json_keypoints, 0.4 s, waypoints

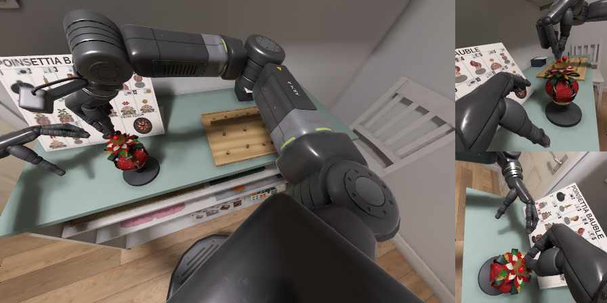R 493 -23 1005, 1 1 -100, 87 50 1, 0, tips 10 41 124, 18 47 124, 7 44 67, -10 42 59, -21 40 54. L 561 83 930, -39 -54 -74, -32 84 -44, 96, tips 15 12 123, 21 -106 124, 4 -106 125, -13 -107 122, -28 -104 102. Base. Head -43 49. Camera 101 -52 1304, 40 -44 -80, -67 -74 7
{"right": {"points": [491.9, -24.3, 1125.4, 484.2, -28.3, 1005.3, 501.6, -18.4, 1005.6], "thumb": [9.8, 41.4, 123.8], "index": [17.6, 47.4, 124.4], "middle": [6.6, 43.8, 66.6], "ring": [-9.8, 41.5, 59.3], "little": [-21.3, 40.4, 53.7]}, "left": {"points": [608.2, 147.7, 1019.3, 543.0, 131.1, 904.2, 579.9, 33.9, 955.8], "thumb": [15.1, 12.0, 123.1], "index": [21.1, -105.7, 124.2], "middle": [4.0, -106.2, 125.3], "ring": [-12.5, -106.9, 121.5], "little": [-28.1, -104.4, 102.2]}, "base": [0.0, 0.0, 0.000], "head": [-0.742, 0.855]}

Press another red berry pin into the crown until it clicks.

{"right": {"points": [477.7, -32.6, 1130.7, 469.1, -37.2, 1010.7, 486.5, -27.3, 1010.7], "thumb": [15.6, 51.7, 120.9], "index": [18.0, 40.6, 121.8], "middle": [6.6, 43.7, 70.1], "ring": [-9.8, 41.0, 60.8], "little": [-20.9, 40.1, 55.6]}, "left": {"points": [608.7, 147.8, 1019.3, 543.5, 131.2, 904.3, 580.4, 34.1, 955.8]}}
